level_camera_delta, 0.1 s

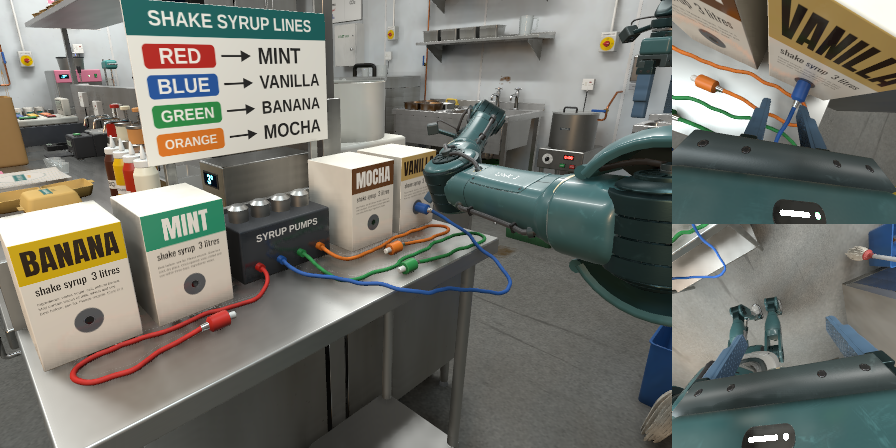R 589 84 821, 0 100 0, 85 0 52, 110. L 225 286 976, -40 86 31, 59 -1 81, 37. Base. Camera 390, -1 34 94, 100 2 0

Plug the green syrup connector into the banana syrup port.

R500500500 L488495463499468497500 B500500500
